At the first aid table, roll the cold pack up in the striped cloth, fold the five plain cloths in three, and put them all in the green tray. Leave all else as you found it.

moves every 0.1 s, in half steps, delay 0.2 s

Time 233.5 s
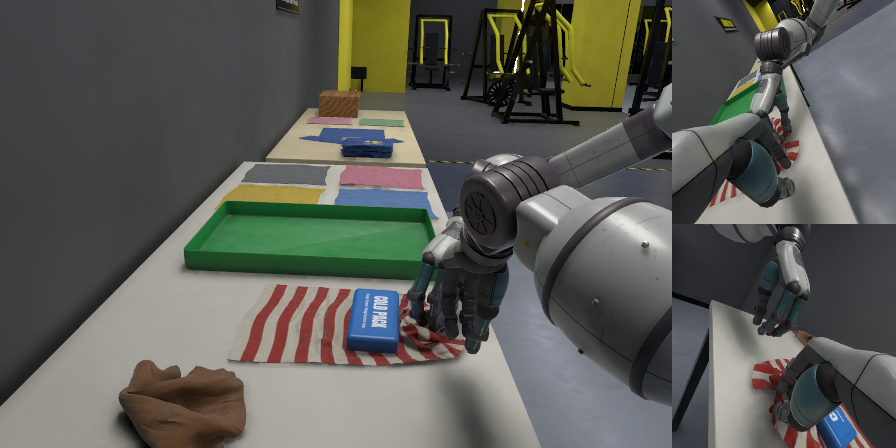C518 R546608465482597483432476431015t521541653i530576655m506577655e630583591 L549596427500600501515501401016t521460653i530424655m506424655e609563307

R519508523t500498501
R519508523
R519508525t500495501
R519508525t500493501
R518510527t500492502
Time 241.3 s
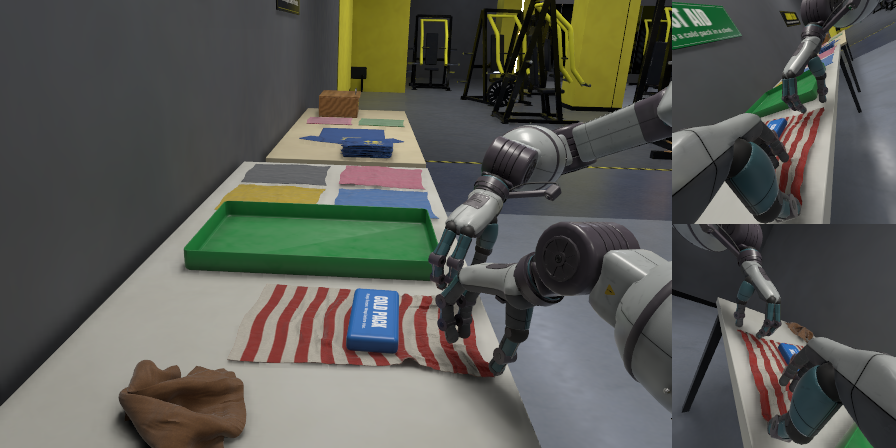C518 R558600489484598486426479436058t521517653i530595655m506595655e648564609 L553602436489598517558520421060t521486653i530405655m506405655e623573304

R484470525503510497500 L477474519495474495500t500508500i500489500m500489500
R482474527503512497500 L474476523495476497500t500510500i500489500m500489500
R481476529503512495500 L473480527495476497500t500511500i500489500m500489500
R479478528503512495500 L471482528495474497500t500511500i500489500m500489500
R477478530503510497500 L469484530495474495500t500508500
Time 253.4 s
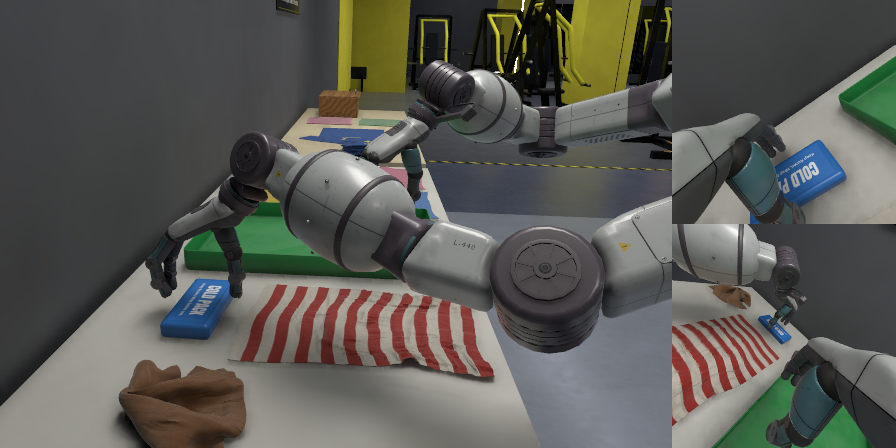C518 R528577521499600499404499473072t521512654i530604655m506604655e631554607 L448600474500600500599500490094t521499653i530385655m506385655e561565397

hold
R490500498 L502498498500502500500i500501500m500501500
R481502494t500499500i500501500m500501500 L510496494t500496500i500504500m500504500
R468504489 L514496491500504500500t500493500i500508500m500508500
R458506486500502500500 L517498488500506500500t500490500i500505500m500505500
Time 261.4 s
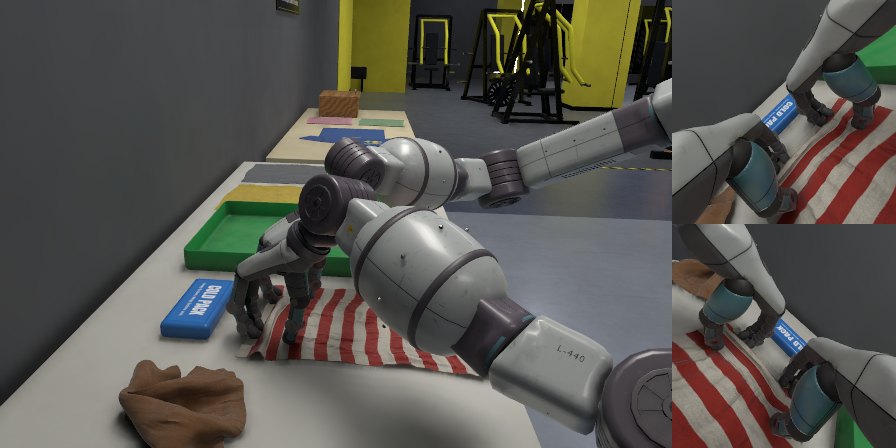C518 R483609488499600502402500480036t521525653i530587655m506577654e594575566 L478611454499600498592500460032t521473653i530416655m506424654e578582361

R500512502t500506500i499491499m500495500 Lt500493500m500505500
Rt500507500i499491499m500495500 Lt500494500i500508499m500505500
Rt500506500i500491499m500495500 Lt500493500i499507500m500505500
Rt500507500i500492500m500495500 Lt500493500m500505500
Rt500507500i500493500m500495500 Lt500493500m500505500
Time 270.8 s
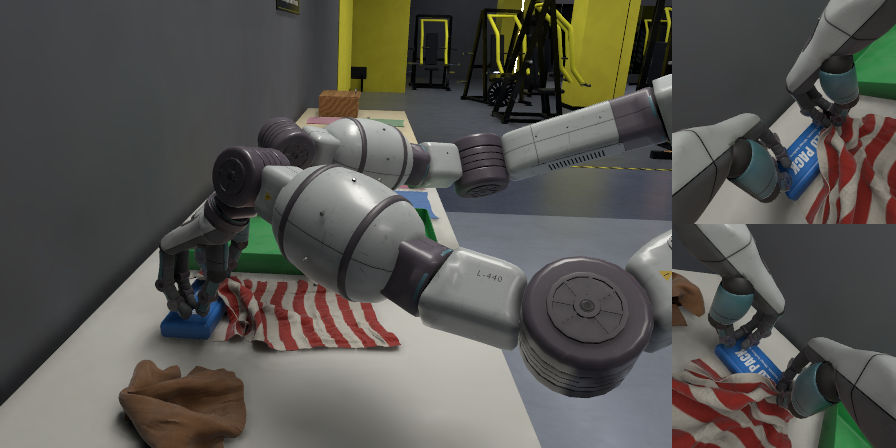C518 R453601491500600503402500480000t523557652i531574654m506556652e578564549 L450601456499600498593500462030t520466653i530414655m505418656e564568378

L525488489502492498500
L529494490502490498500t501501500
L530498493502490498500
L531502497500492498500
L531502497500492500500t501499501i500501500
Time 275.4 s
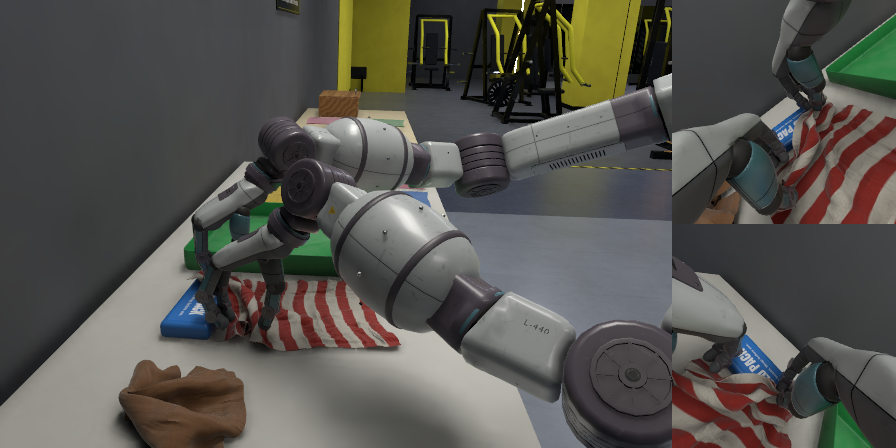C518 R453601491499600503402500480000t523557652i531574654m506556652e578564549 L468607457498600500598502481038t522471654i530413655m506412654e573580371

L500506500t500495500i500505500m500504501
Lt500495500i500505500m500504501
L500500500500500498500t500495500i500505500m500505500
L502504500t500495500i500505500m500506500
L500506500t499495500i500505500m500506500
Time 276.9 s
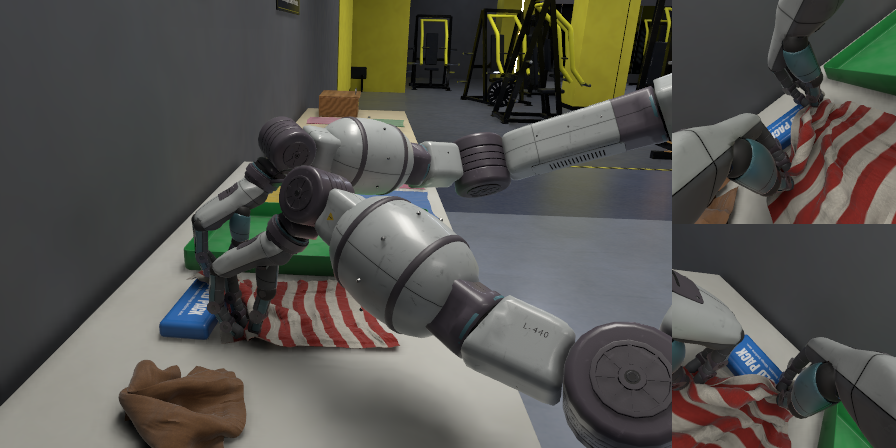C518 R453601491499600503402500480000t523557652i531574654m506556652e578564549 L469610457499600500598500480001t521455655i530434656m506435655e573580371

Lt502473491i499514494m501506496
Lm501506497
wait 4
L500508500
hold
L500510500
hold
hold
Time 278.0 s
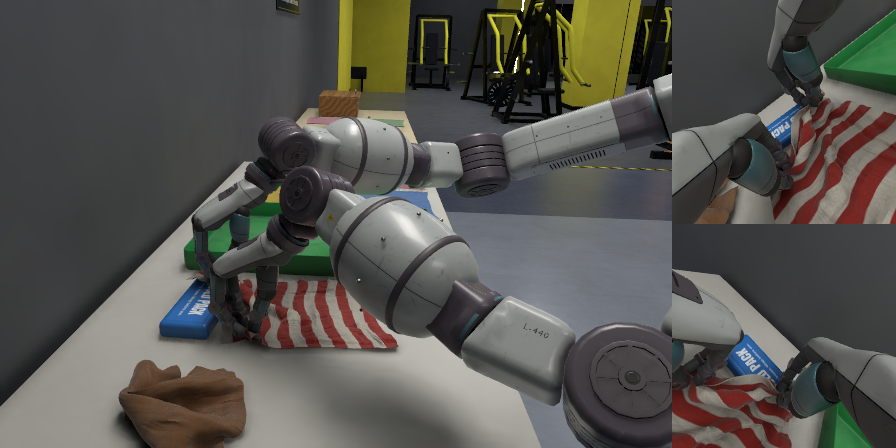C518 R453601491499600503402500480000t523557652i531574654m506556652e578564549 L469610457500600500598500481000t521452655i531433656m506435654e573581371

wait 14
L500502500
L500504500
L498500500
L498494500
L496486499
L494482499t502476492
L494480499
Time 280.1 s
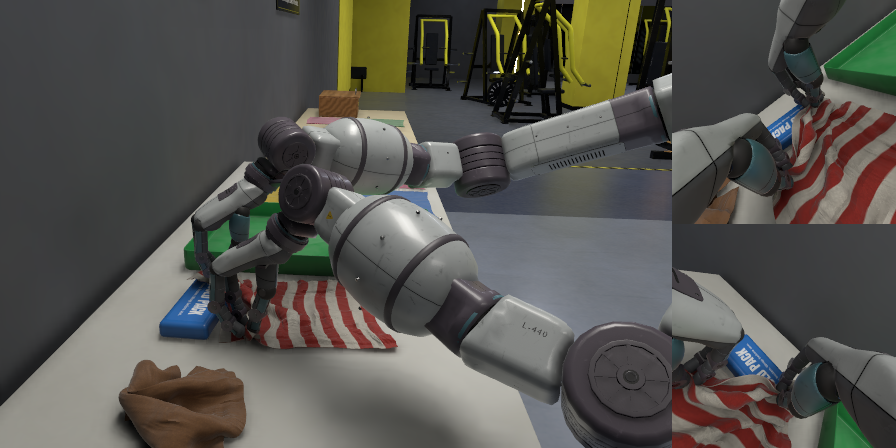C518 R453601491500600503402500480000t523557652i531574654m506556652e578564549 L468609457500600500598500481000t522452654i531433656m506435654e573580371

L496482499
L498488500
hold
hold
R500500500 L497494497
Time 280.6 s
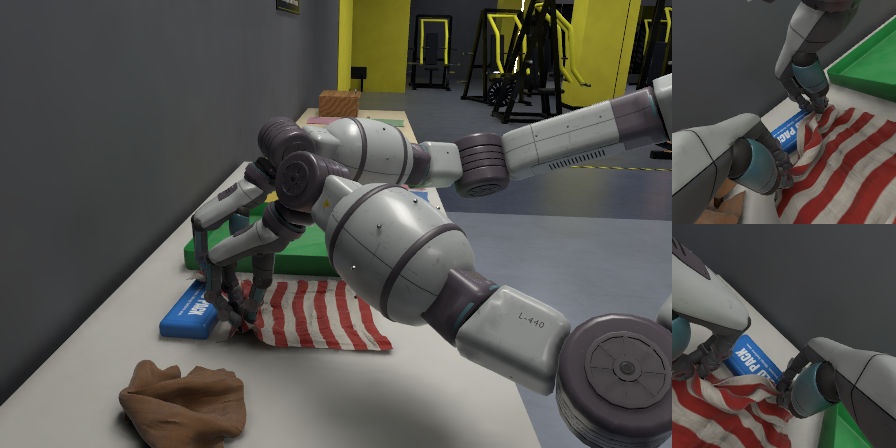C518 R453601491500600503402500480000t523557652i531574654m506556652e578564549 L467605457500600500598500481000t522452655i531433656m506435654e572578371

R500496500 L493488496
R498494500 L487478493
R496492499 L485474493
R496492499 L480470489
R494490499 L474472490
R494488499 L470478489
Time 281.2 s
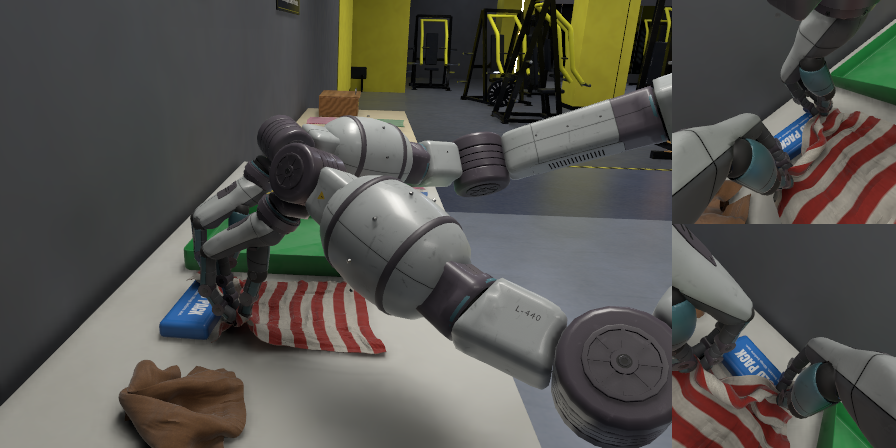C518 R452600491500600503402500480000t523557652i531574654m506556652e578563549 L465601455500600500598500481000t522452655i531433656m506435654e570575372

R490488500 L465484490
R487486501 L461490491
R485486501 L459492493500498500500
R485486501 L457492492
R483492502 L457494492
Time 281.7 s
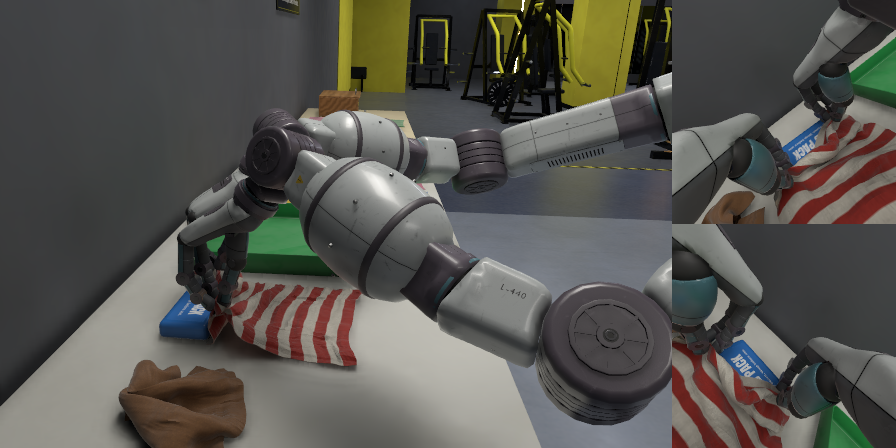C518 R450596491500600503402500480000t523557652i531574654m506556652e576560547 L455596452501600500598499481000t522452655i531433656m506435654e566570376

R481496502 L455498492500498502500e484474517
R480500499 L454502494502496502500
R480506499 L456512496502496502500
R482512500 L460520497500494502500
R488516499 L477526495500494502500
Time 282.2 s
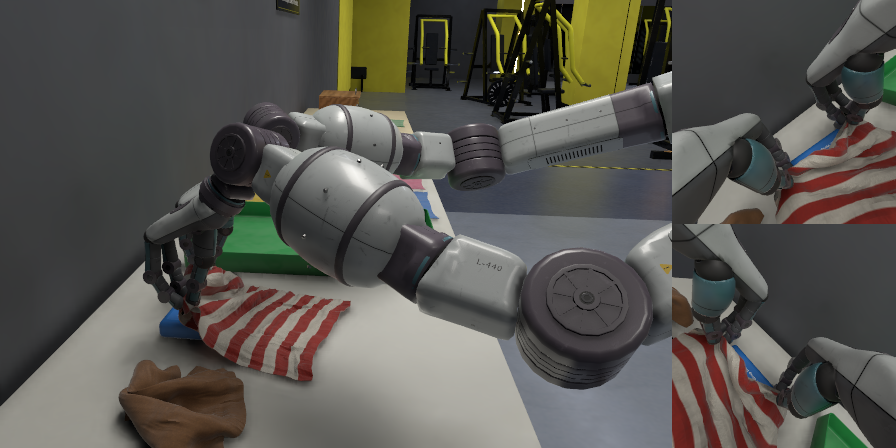C518 R445595491500600503402500480000t523557652i531574654m506556652e573558543 L444596451500600500599500483000t522452655i531433656m506435654e562564382

R499518496 L495528493500494500500
R512518494 L513532487500494500500
R518516492 L524534487500494502500
R520512494 L527534490
R518510494 L524528495
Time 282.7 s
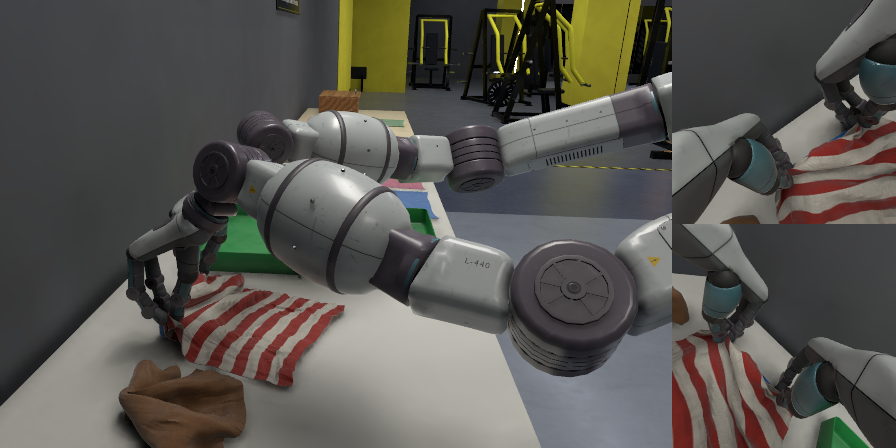C518 R445600490500600503402500481000t523557652i531574654m506556652e574560542 L442603448500600500599500489000t522452655i531433656m506435654e563567382

R511510496 L519532496
R506510499 L515534497
hold
L506536499
hold
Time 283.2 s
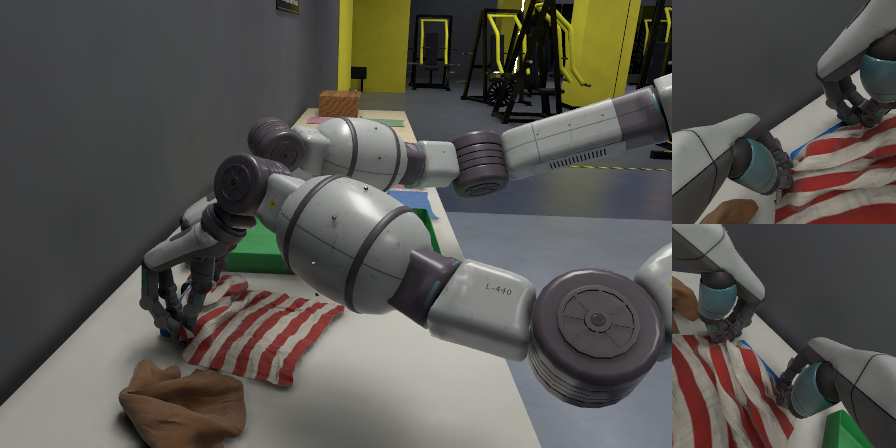C518 R449601489499600503402500480000t523557652i531574654m506556652e576562544 L446604447497600501599503489000t522451655i531433656m506435654e566571378

hold
hold
hold
hold
hold
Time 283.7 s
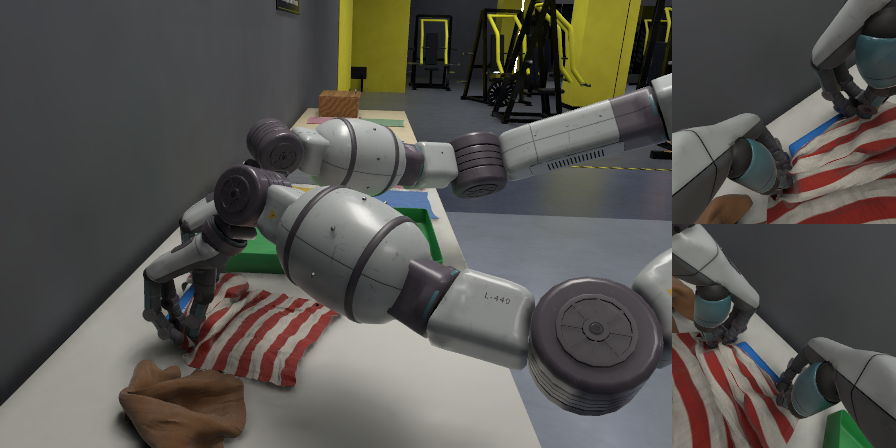C518 R448601489500600503402500480000t523557652i531574654m506556652e575562544 L447608447499600500599501489000t521451654i531433656m506436654e566572378

R500502502
hold
hold
R500500500
hold
R500502500
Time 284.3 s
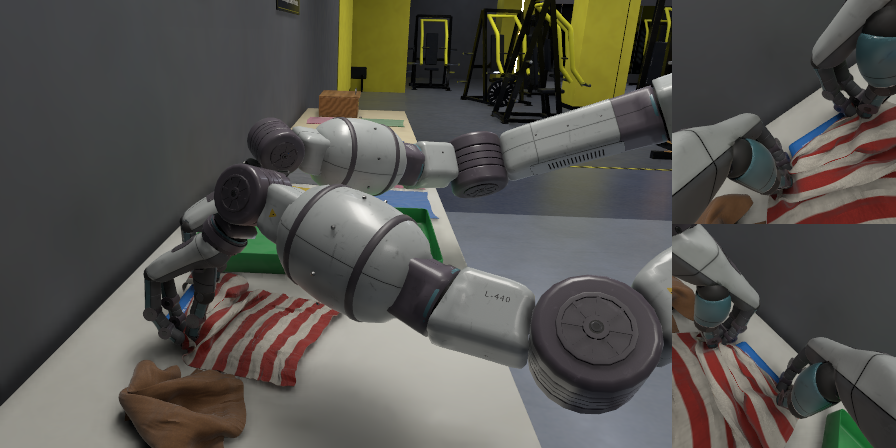C518 R448601489500600503402500480000t523557652i531574654m506556652e575562544 L447608447500600500599500489000t521451654i531433656m506436654e566571378

R500504500
R500506500 L500504500
hold
R500504502
R500504502
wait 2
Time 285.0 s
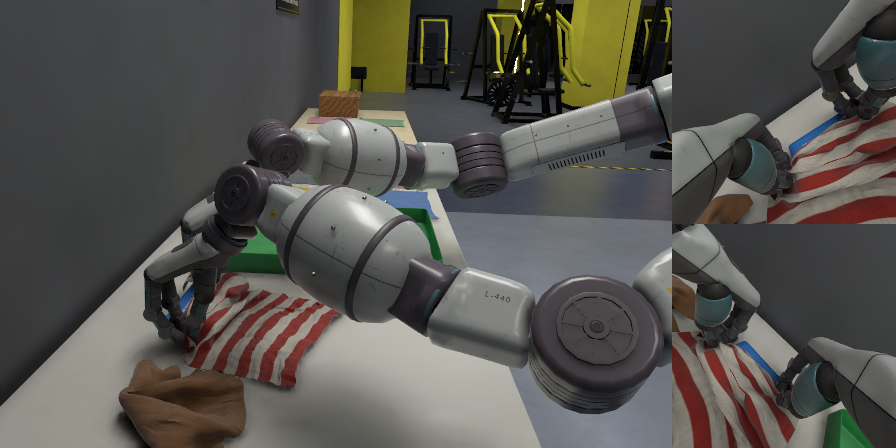C518 R448602489499600503402500480000t523557652i531574654m506556652e576563544 L447608447500600500599500489000t521451654i531433656m506436654e566571379

Rt502523489i498482493 Lt502478492i498515494
Rt501511494i498490496m500504500 Lt502488495i499506497m500498499
Rt499488500i499504499m499516503 Lt501507499i499490500m500487500
Rt499475502i500514500m499528504 Lt501520499i500482500m500482500
Rt500475503i500516501m499530505 Lt501525500i499485499m500479501
Rt499478501i500513501m500517500 Lt500518500i500485499
Rt500487500i500508501m501511499 Lt500507500i500493499
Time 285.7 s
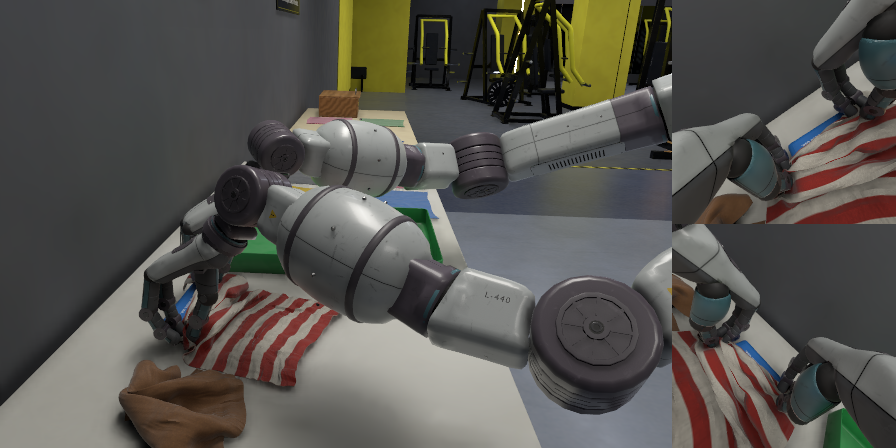C518 R448602490500600503402500480017t522541653i530582654m505576655e576563544 L447609447500600500599500489020t522462653i530421656m506421654e566572379

Rt500494500i500502500
Rt500499500i500499500m500502500
Rm500499500
hold
R500502500i500499500 L500502500
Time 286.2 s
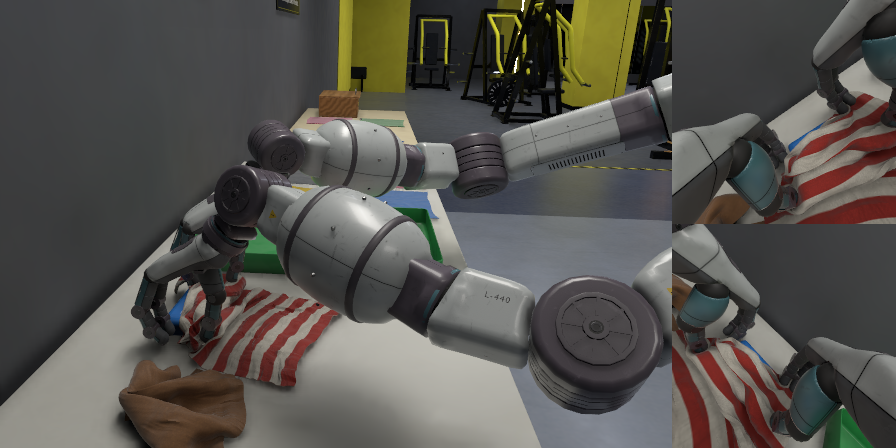C518 R448602490499600503402500480044t521526653i530590655m506591655e576563544 L447608447500600500599500489042t522474653i530411654m506411655e566572379

R500504500i500499500 L500504500
hold
L500504500
R500504500 L500506500
hold
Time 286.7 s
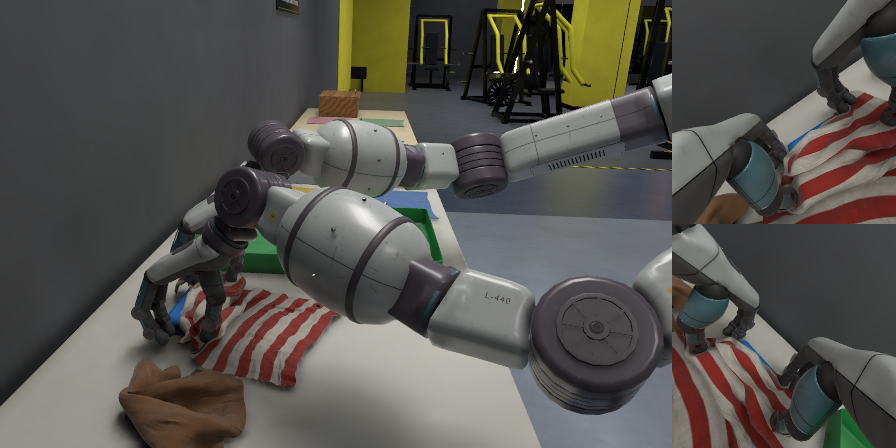C518 R448602490499600503402500480043t522526653i530589655m506590654e576563544 L447609447500600500599500489042t522473653i530411654m506411655e566572379

L500504502
R500506500i500499500 L498504502
L498506500
R500504500
L500504500
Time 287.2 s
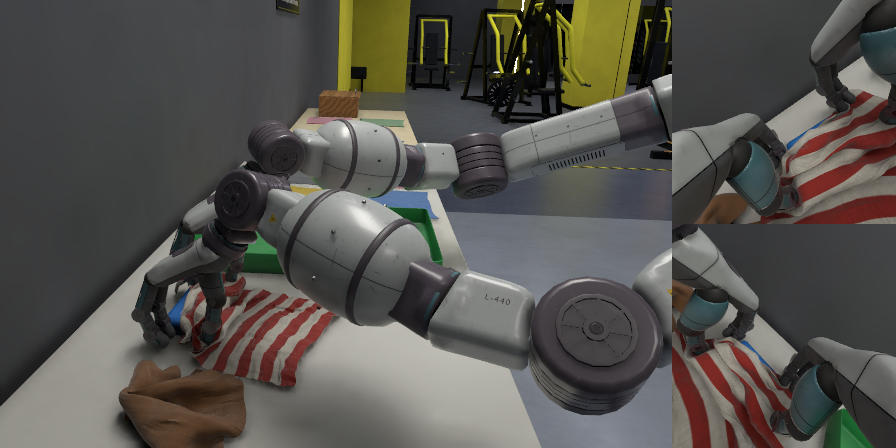C518 R448602489499600503402500480043t521526653i530589654m506589654e576563544 L447610447500600500599500489042t522473653i530411654m506411655e566572379

Rt500501500 L500504500
L500506500
hold
Lt499500500
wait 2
L498498500t499504500i500497501m500497500
L498492500t499508500i500493501m500493500
L498484498t500513499i500490500m500491499
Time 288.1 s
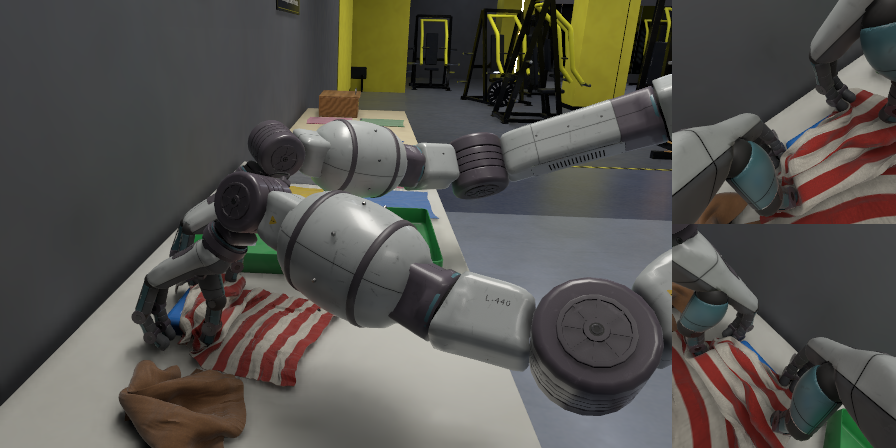C518 R448602489499600503402500480042t521527653i530589654m506589654e576563544 L447610447500600500599500489043t521474653i530411655m506410655e566572379

L499476496t500511500i500489500m500489500
Ri500500501 L499468494500502500500m500492500
Rt499500501 L502466492i500496500
R500506500 L505468489500504498500
Rt500499500i500501500 L507470485500506498500
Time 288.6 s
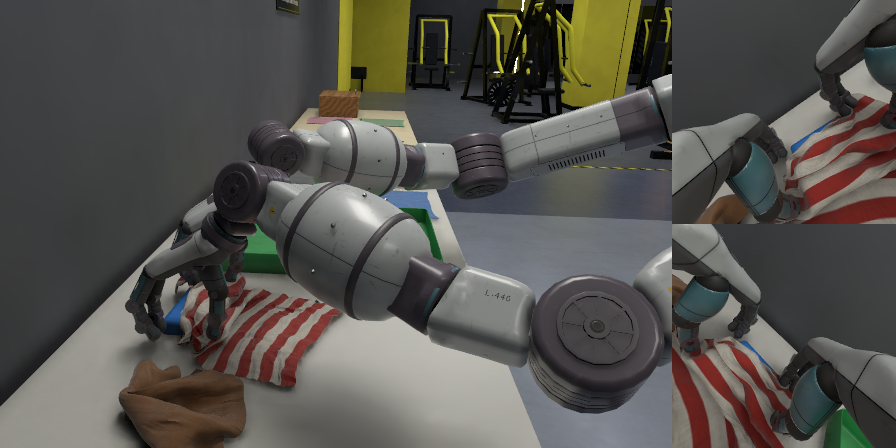C518 R448602489499600503402500480042t522527653i530589655m506589654e576563544 L447605447500600500599500488069t521487653i530398655m506397655e566570378

L510470482500506500500
L515474479500504500500
L517476481500504500500
L517480481500504498500
L513486487500504498500
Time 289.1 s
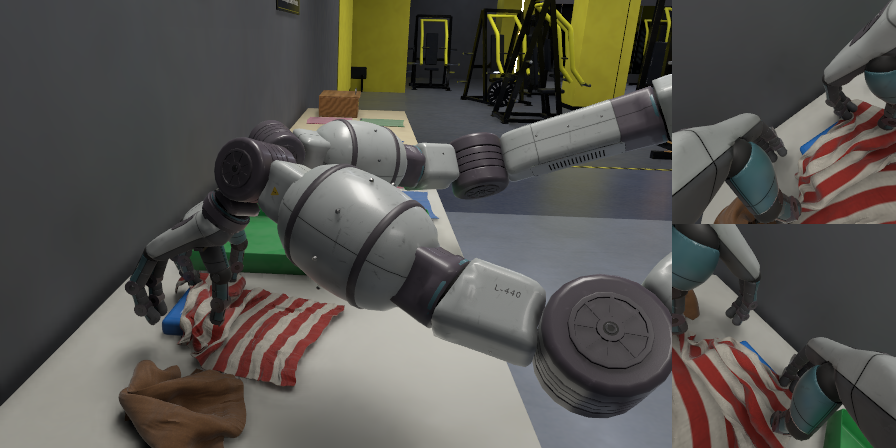C518 R448602489499600502402500480043t521526653i530589655m506589654e576563544 L450597442500600500599500484070t521487653i530397655m506397655e567569372

Ri500501500 L509492490
L504496493
Rt500501500i501502499
hold
hold
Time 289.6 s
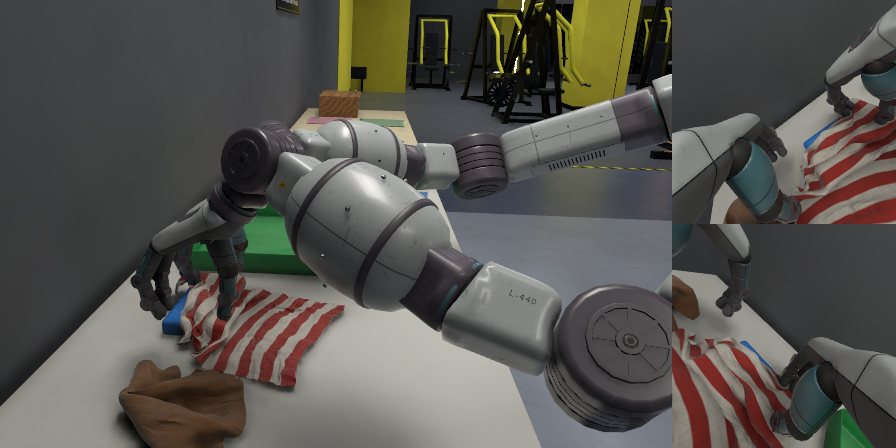C518 R448602489499600502402500480043t521526653i530589655m506589654e576563544 L452594439500600500598500482070t521487653i530397655m506397655e567569368

hold
Ri500500501
R500504502i499500501
R501504504i499499501
R502504509
R503504513
R503504515
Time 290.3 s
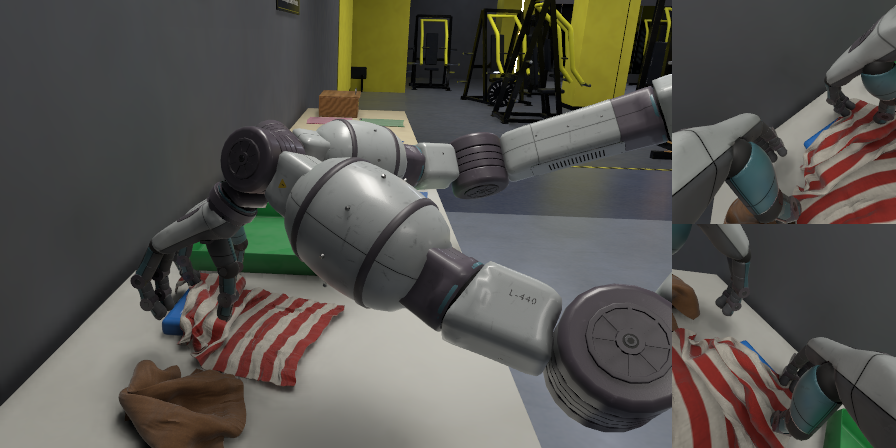C518 R449602490499600503402500480042t521527653i530590655m506589654e576563545 L452594439500600500598500482070t521487653i530397655m506397655e567569368

R503504515
R503504515
R505504515
R503504513i500499499
R504504511
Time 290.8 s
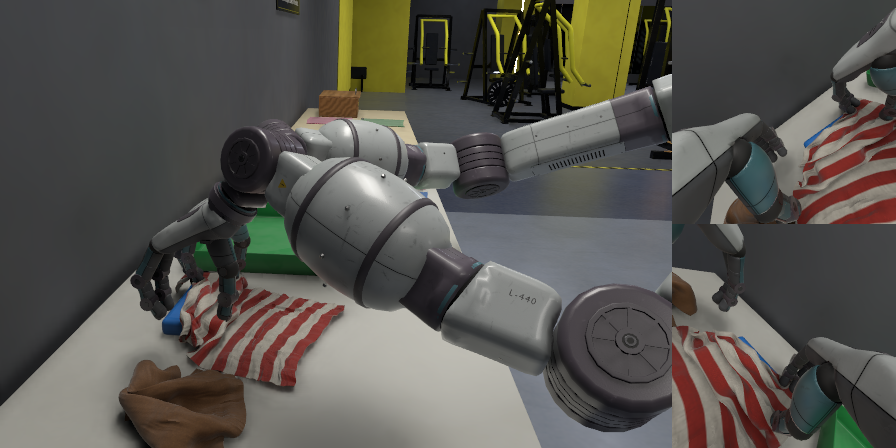C518 R449602494499600503402500480042t521527653i530590655m506589654e577564547 L452594439500600500598500482070t521487653i530397655m506397655e567569369

R503504507
Rt500499500
hold
hold
R500496502t500496500i500504501m500503500 L504494501
R502488502498500500500t500491500i500508501m500506500 L510488500
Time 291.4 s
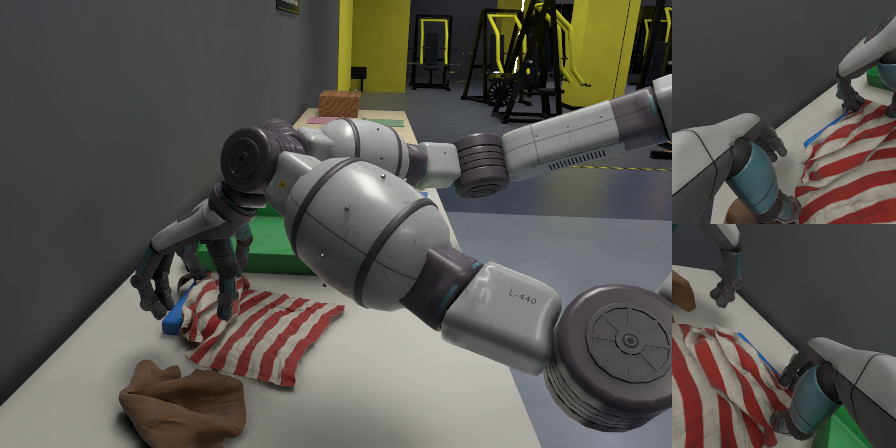C518 R450602495500600503402500480042t521527653i530589654m506589654e578564548 L452594439500600500598500482070t521487653i530397655m506397655e567569369

R503476503496502499500t500489500i500512500m500509500 L517480498498500502500
R506466501496502499500t500489500i500511500m500511500 L523476497
R511462505 L525474498500502500500
R517462508 L528478496500504498500e505494479
R522466513 L528480496500504498500
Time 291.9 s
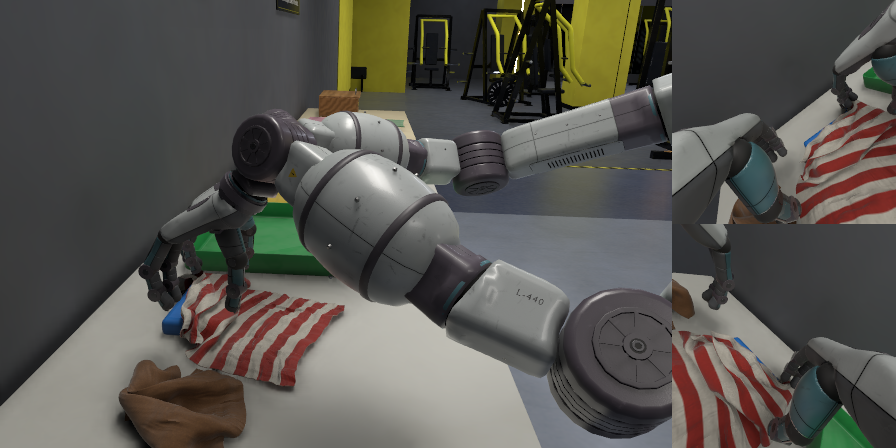C518 R452595496500600501402500481069t521513653i530603655m506602654e578562550 L457588439500600500598500481070t521487653i530397655m506397655e568569366

R525466516 L527480498500504500500
R532470520 L525484498500504500500
R536470523498498500500 L523486497500504500500
R541472526 L523486497500504498500
R545476529 L521490499500504498500
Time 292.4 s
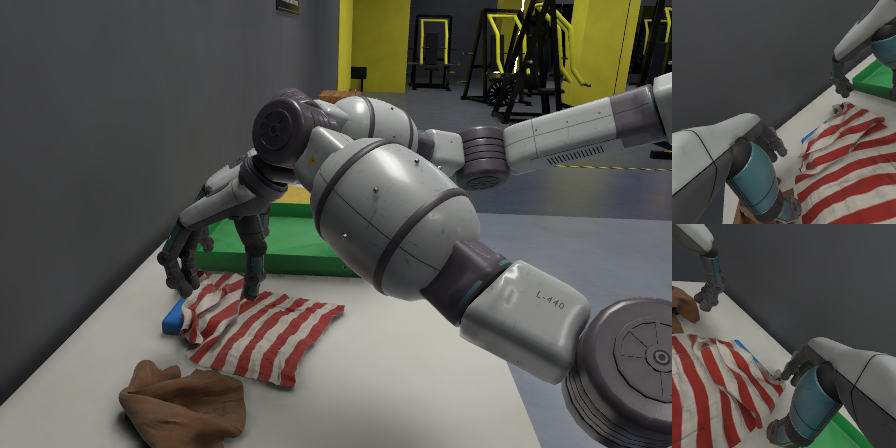C518 R460587501499600500402499481070t521513653i530603655m506603654e582561558 L464584438499600500597501478070t521487653i530397655m506397655e570569360

R547480529500498498500 L518492500
R543486526e525496543 L515496499500502500500
R534492520 L511498498500502500500
R523496516 L505500497
R512498509 L500500498500502500500
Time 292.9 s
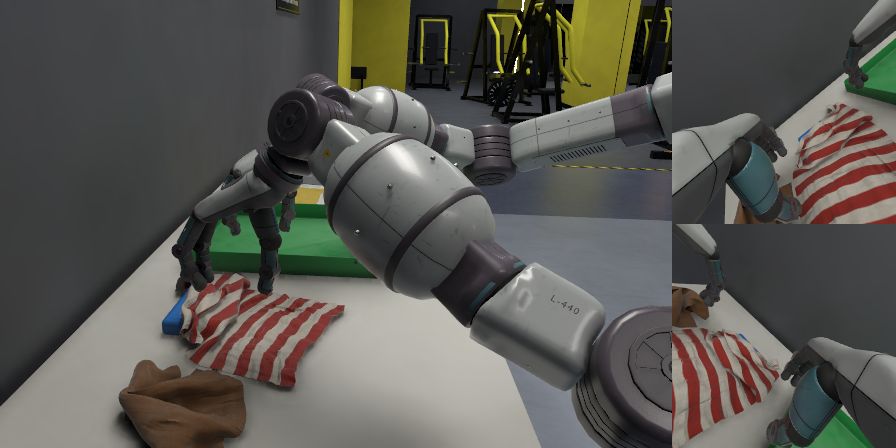C518 R470583507500600500402500480070t521513653i530603655m506603654e589562569 L468582438499600500597500476070t521487653i530397655m506397655e571570358

hold
hold
hold
hold
hold
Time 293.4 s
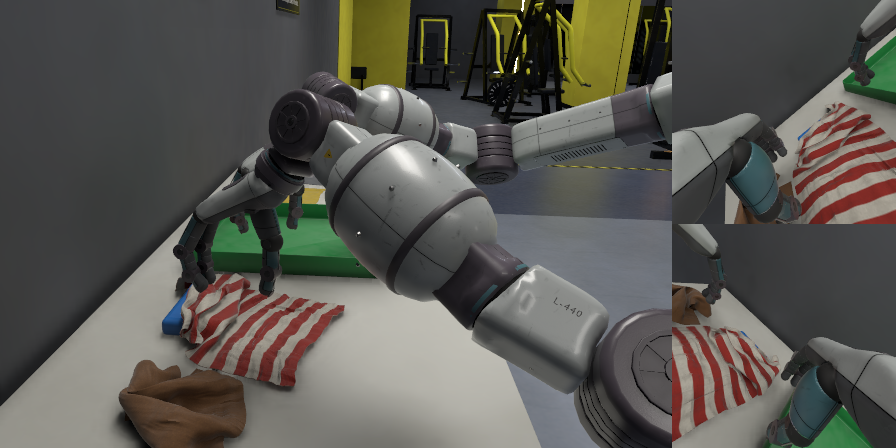C518 R471583508500600500402500480070t521513653i530603655m506603654e590562570 L468582438499600500597500475070t521487653i530397655m506397655e572570358

hold
R498502498
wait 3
R505500495500500502500t500504500i500499500m500498500 L502500498t501497500i500501500m500502500
R509500486t500508500i500495500m500495500 L505502495500502502500t501494500i500505500m500505500
R516502475499500506500t500510500i500492500m500492500 L510504492501504504500t500491500i500508500m500509500
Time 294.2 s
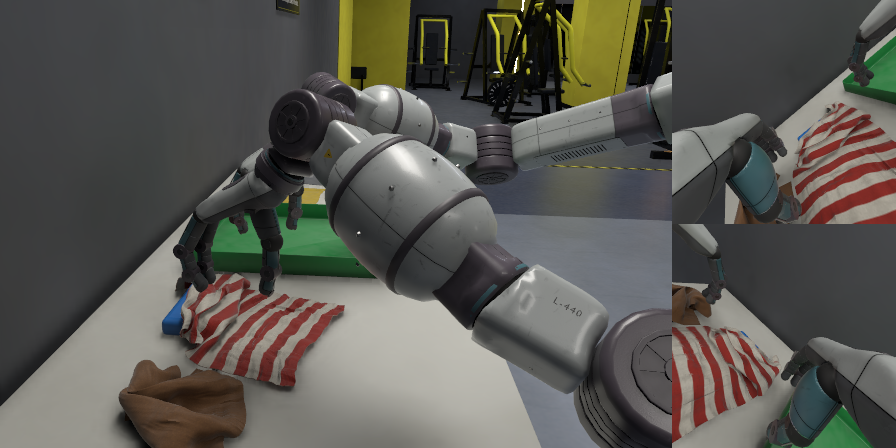C518 R471583507500600500402500480070t521513653i530603655m506603654e590562570 L468582438499600500597500475070t521487653i530397655m506397655e572570357

R522502466498500508500t500511500i500490500m500490500 L510504490503506507500t500489500i500510500m500510500
R527506461498500508500t500510500i500489500m500489500 L513508489505506507500t500489500i500511500m500511500
R528508457498500510500t500509500i500489500m500489500 L515512487504506509500t500490500i500511500m500511500
R531512456498500510500t500509500i500489500m500489500 L515516487504506509500t500491500i500511500m500511500
R530514458498500510500t500510500i500489500m500489500 L515516487504508509500t500490500i500511500m500511500
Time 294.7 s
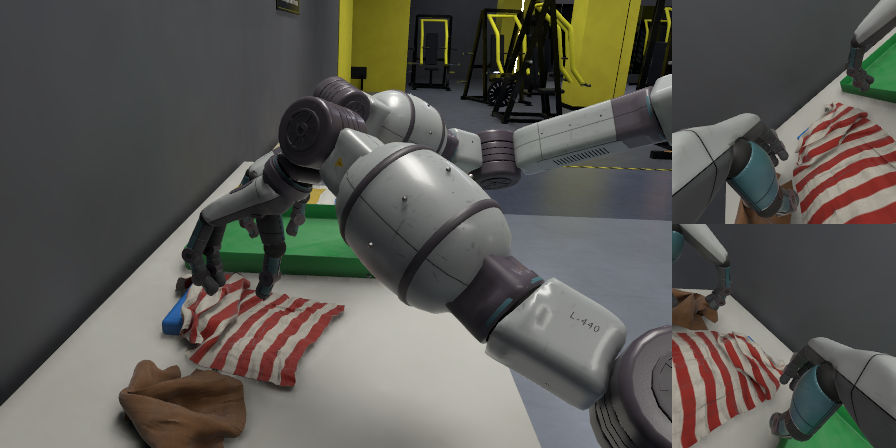C518 R476584499493600499402493480040t521529653i530588655m506588655e593567571 L471584435494600502595507470040t522472653i530412655m506412655e576573352

R530516460498500510500t500509500i500494500m500495500 L513518487502508509500t500491500i500507500m500506500
R529518462498500510500t500503500i500494500m500495500 L515520489502508509500t500496500i500505500m500505500
R529520464498500510500t500499500i500498500m500499500 L515522489504506509500t500497500
R526520465498500510500t500504498i500494498m500497499e518522502 L515522489504506509500t500497499i500504499m500503499
R528522465496500509500t500501500i500499500m500499500 L514524491504508509500t500498500i500501500m500501500
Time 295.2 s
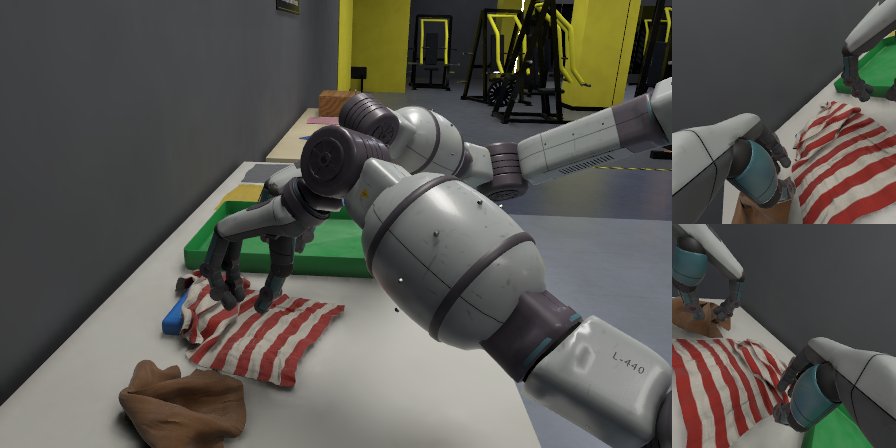C518 R483587489485599497403485480019t521538653i530578655m506578655e597574570 L474588432486599505592515465019t522462654i530423655m506423655e584579345

R528522467496500509500t500503500i500498500m500499500 L516524491504508509500e531514470
R528524469498500508500t501506499i500496499m500498499 L516528493503506507500i500499500m500499500e529514474
R525524471499500506500t500500501i500501500m499500500 L516526493503504507500e525514479
R524528475t500498500m500501500 L514530493
R524534475m500501501 L513534495
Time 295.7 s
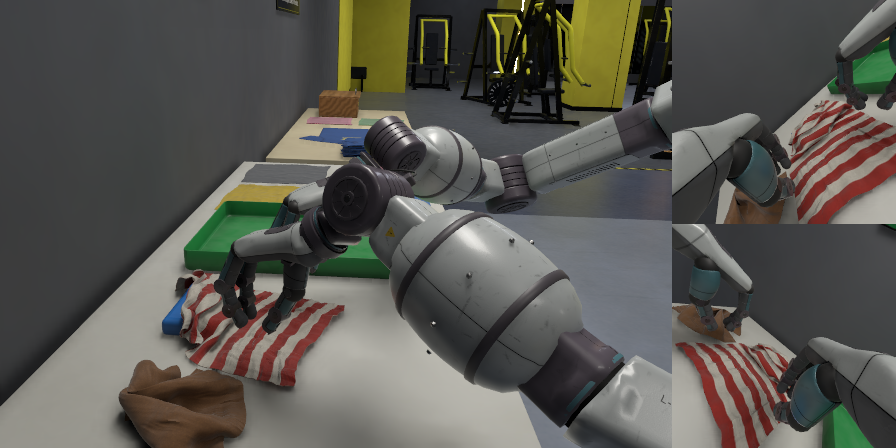C518 R490593480477597495405476481011t522543652i530572654m506575654e602581570 L478594430479597509589523460016t522460654i530424655m506424654e591583338

R524538477 L513536495
R521540478 L513540495
R521540480 L512538494
R516534483 L511534496
R513528489 L509526498
